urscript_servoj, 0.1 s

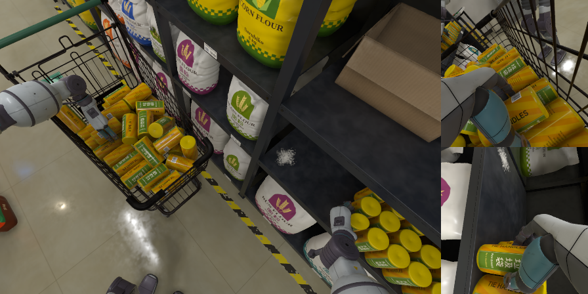R joints 58 70 -77 90 -4 -36 41, 691 -621 783, 29 -66 -69, 92 40 1, 51, tips 21 22 153, 30 94 154, 5 93 154. L joints 58 52 -59 57 101 -79 -118, 628 519 710, 7 9 -99, 33 94 11, 96, tips 22 0 153, 30 -116 155, 6 -116 154. Torso joints 527. Base. Camera 349 -226 1675, 42 19 -89, 44 -90 2
servoj([1.0037, 1.2162, -1.3458, 1.5667, -0.0717, -0.6343, 0.7211]) # right
rq_move(145) # right
set_thumb([0.021, 0.022, 0.153]) # right
set_index([0.030, 0.094, 0.154]) # right
set_middle([0.005, 0.093, 0.154]) # right
servoj([1.0149, 0.9115, -1.0222, 1.0003, 1.7643, -1.3789, -2.0597]) # left
rq_move(50) # left
set_thumb([0.022, 0.000, 0.153]) # left
set_index([0.030, -0.116, 0.155]) # left
set_middle([0.006, -0.116, 0.154]) # left
set_torso([0.527])
set_base([0.000, 0.000, 0.0000])

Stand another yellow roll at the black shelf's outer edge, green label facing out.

servoj([1.0053, 1.2154, -1.3473, 1.5648, -0.0678, -0.6335, 0.7171]) # right
rq_move(176) # right
set_thumb([0.023, 0.043, 0.149]) # right
set_index([0.029, 0.081, 0.152]) # right
set_middle([0.005, 0.087, 0.152]) # right
servoj([1.0129, 0.9004, -1.0217, 0.9825, 1.7594, -1.3745, -2.0701]) # left
set_base([0.000, 0.000, 0.0003])
